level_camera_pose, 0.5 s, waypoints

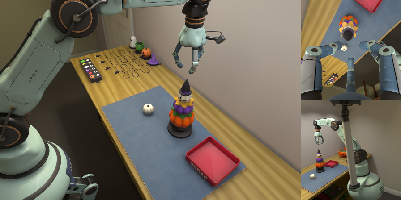R 141 364 604, 2 100 -2, -80 0 -60, 44, tips 0 -30 147, 26 15 146, -26 15 146. Base. Camera 746, 0 66 75, 100 1 0
R535591401502600498420500440044t500500500i500500500m500500500 B500500500

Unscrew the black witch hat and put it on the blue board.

R536594403500600499418500442044
